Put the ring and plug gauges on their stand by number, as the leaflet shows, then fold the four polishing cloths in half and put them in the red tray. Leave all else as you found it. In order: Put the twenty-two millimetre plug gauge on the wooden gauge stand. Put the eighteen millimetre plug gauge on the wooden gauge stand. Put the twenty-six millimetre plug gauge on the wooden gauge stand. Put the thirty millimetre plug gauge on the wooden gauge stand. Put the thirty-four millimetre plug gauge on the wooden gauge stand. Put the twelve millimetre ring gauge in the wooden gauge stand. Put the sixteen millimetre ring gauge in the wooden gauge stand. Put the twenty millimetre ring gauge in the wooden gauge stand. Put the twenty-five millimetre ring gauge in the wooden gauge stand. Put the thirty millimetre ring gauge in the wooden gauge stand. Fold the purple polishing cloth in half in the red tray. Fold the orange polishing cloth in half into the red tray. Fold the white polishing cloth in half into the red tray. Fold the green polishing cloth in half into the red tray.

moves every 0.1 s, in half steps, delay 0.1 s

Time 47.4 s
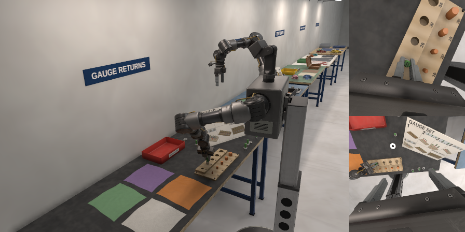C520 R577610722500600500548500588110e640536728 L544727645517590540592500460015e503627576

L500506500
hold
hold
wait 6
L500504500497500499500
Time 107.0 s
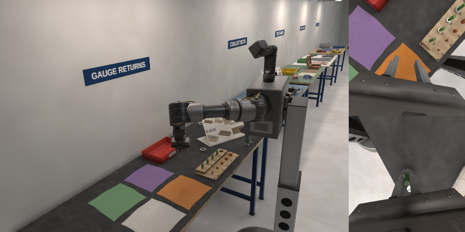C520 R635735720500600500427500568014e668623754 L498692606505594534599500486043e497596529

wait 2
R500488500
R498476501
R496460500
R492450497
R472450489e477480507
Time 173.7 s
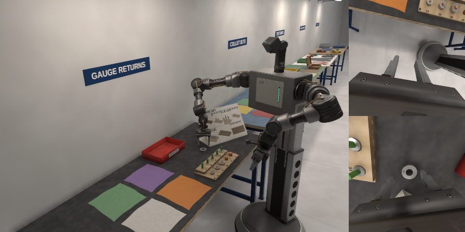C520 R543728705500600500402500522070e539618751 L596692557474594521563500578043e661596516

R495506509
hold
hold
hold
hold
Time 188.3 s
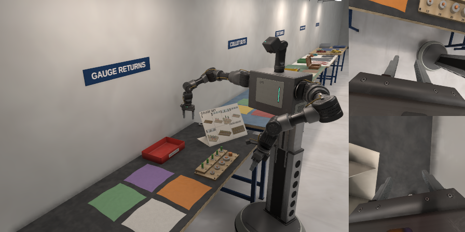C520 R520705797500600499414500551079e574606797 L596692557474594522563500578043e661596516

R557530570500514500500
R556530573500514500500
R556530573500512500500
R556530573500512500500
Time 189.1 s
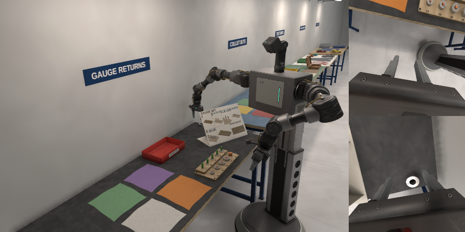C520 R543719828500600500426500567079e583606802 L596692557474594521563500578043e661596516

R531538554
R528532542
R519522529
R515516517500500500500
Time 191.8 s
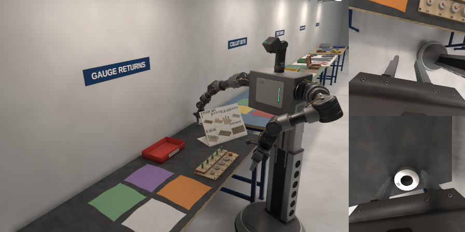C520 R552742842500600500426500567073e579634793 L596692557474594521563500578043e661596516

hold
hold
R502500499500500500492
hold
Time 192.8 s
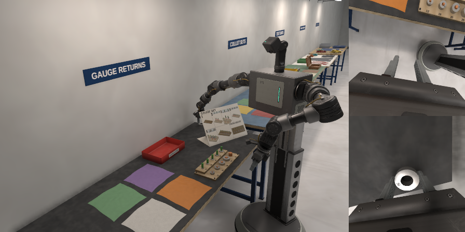C520 R552742841500600500426500567056e579634793 L596692557474594521563500578043e661596516

R497474499
R496452500
R496436493e487404520
R489428478e504394527
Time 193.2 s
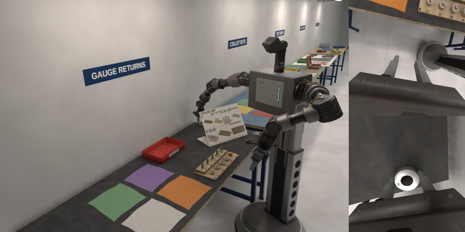C520 R552738841500600500426500567056e576627794 L596692557474594521563500578043e661596516

R480428459500500500500
R467434443
R457442432
R450450426499496498500
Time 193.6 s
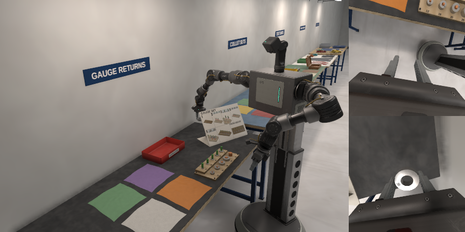C520 R548724835499600501426499568056e578607799 L596692557474594521563500578043e661596516

R447454426499492498500
R446460426498488501500
R443464426498488501500
R444466427500486500500
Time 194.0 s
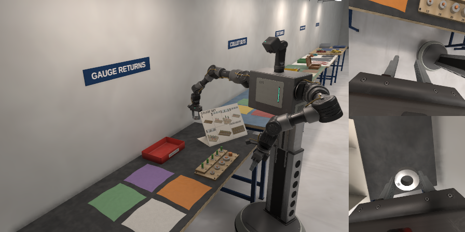C520 R537715819500600500423500564056e580601800 L596692557474594521563500578043e661596516

R443466426500486500500
R443466426500486500500
R445466425500486500500
R445468425500486500500
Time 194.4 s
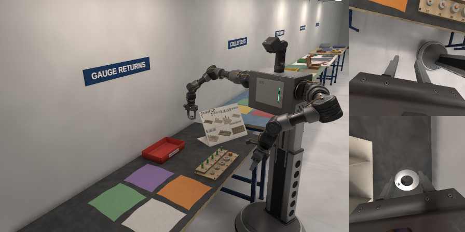C520 R526708804500600500417500556056e576603798 L596692557474594521563500578043e661596516

R448472423500486500500
R451478419500488500500
R456484417500488500500
R459490413500490500500e456518466
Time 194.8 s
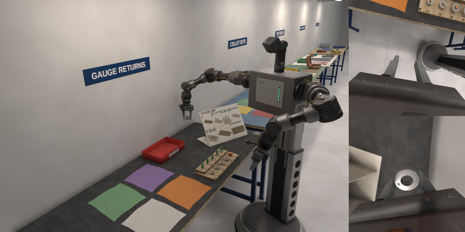C520 R515702788500600500412500548056e570608793 L596692557474594521563500578043e661595516

R465496410500490500500e459516462
R467498407500490500500
R473506409500490500500
R472506407498492501500
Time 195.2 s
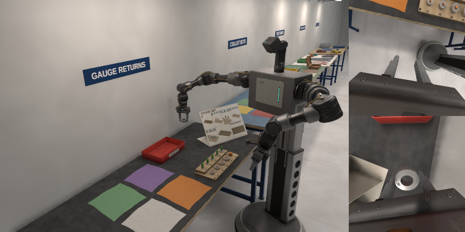C520 R507701770500600500409500541056e561612786 L596692557474594521563500578043e661595516

R473504409500490500500
R477504409500490500500e459512449
R484506410500490500500e465504452
R499506416500490500500e472498461
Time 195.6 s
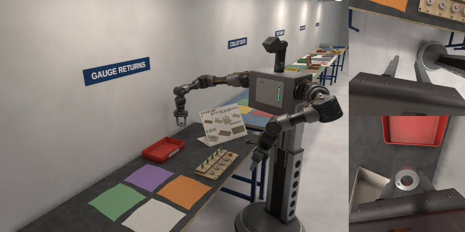C520 R501703751500600500406500534056e552616775 L596692557474594521563500578043e661596516

R515506421500488500500e478502469
R534508429500486500500e494502487
R552510434500484500500
R566510439500484500500
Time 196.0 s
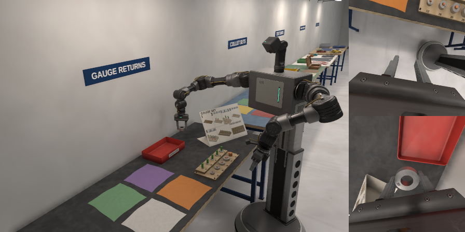C520 R505706732500600501403500525056e548617768 L596692557474594521563500578043e661596516

R574510441499484498500
R578510441497484499500e498504496
R578510441500482500500e496504491
R578510441500482500500e488500479
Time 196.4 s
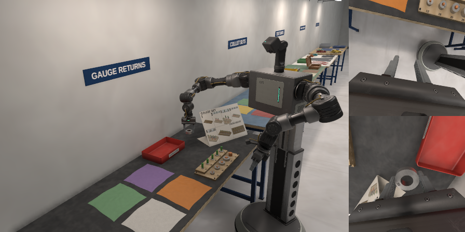C520 R518708721500600500401500515056e548618768 L596692557474594521563500578043e661596516

R578512441499484498500e484504472
R578512441499484498500e480504465
R578512441500482500500e478508455
R576510442500482500500e476508452
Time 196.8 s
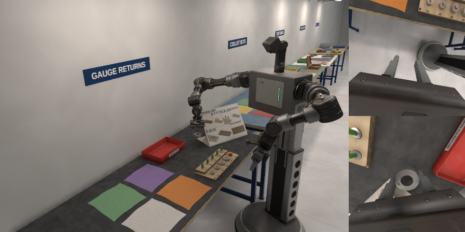C520 R534711708500600500400500502056e545619763 L596692557474594521563500578043e661596516

R577510444499484498500e474506439
R578510446499484498500e473504433
R582510448500482500500e473504422
R583510452500482500500e477514418
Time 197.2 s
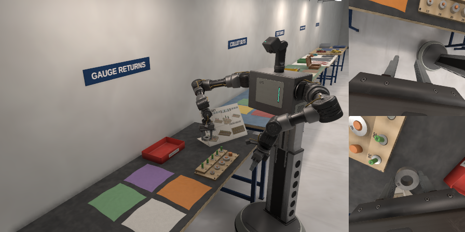C520 R552714695500600500401500488056e538621746 L596692557474594521563500578043e661595516

R585510456500482500500e479512408
R589510458499482498500e485514398
R589508458500480500500e488520390
R586508462502482499500e494518380
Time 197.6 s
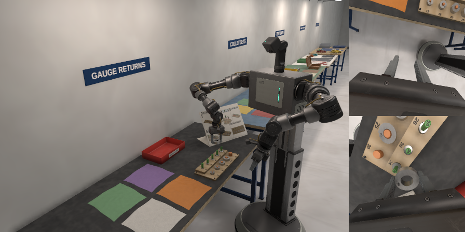C520 R568716687500600500403499477056e535623732 L596692557474594521563500578043e661595516

R579508465502484499500e502514378
R565508470500488500500e509516397
R554508473e514522420
R538506481499498498500e515512441
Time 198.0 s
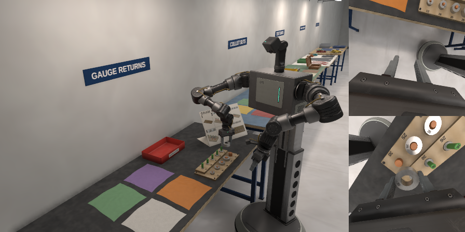C520 R584718679500600500406500466056e535628707 L596692557474594522563500578043e661596516

R523504488e510500457
R511500495
hold
hold
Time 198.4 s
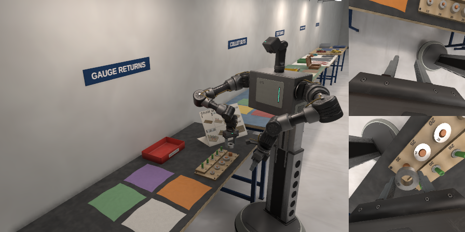C520 R590719676500600500406500465056e537629698 L596692557474594521563500578043e661596516

hold
hold
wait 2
R502510499
R502522499
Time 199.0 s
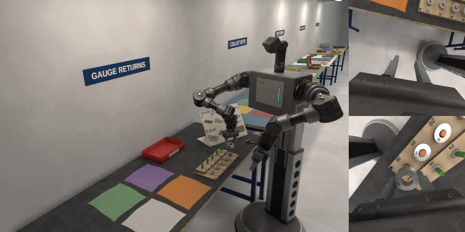C520 R590720676500600500406500465056e537629698 L596692557474594521563500578043e661596516

R501532502
R501534502
R503532501
R500528500
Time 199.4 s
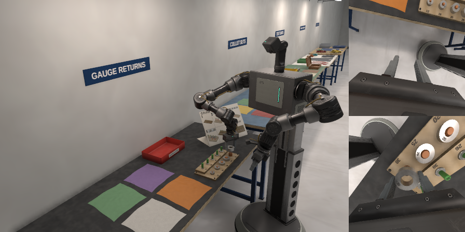C520 R590727676500600500406500465056e538634701 L596692557474594521563500578043e661596516

R500522500
R502516499
R502510499
R500506500
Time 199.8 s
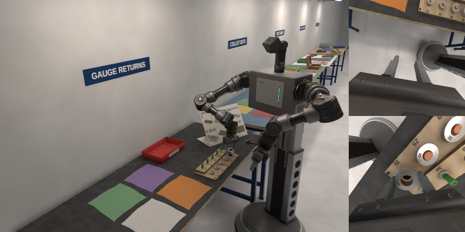C520 R590731676500600500406500465056e540639703 L596692557474594521563500578043e661596516

R500504500
R500504500
R500506500
R500506500
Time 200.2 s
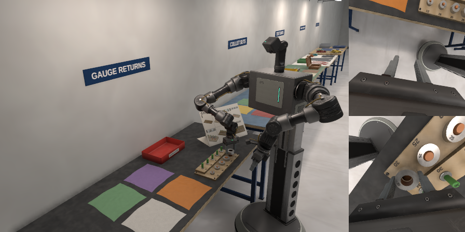C520 R590733676500600500406500465056e540640704 L596692557474594521563500578043e661596516

hold
hold
hold
R501506502
R501514502
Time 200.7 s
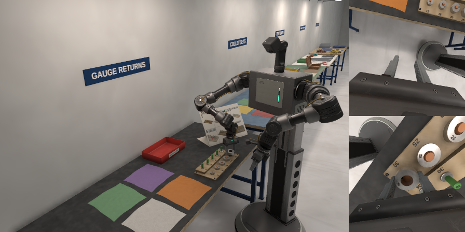C520 R590734676500600500406500465056e540641704 L596692557474594521563500578043e661596516

R500518500
R500516500
R500512500
R500508500
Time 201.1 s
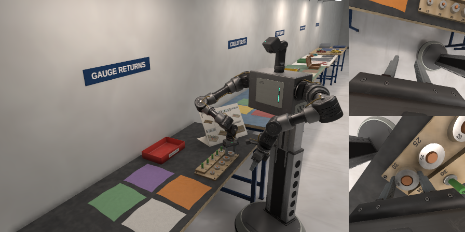C520 R590738676500600500406500465056e541643706 L596692557474594521563500578043e661596516

hold
R502500499
hold
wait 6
R500502500500500500510
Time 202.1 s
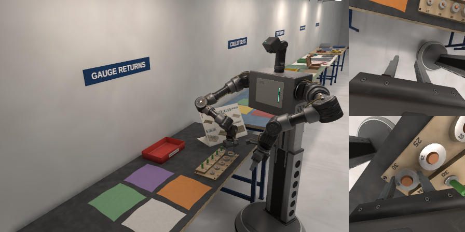C520 R591738676500600500406500465056e542644706 L596692557474594521563500578043e661596516

R500502500500500500508
hold
hold
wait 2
R500490500
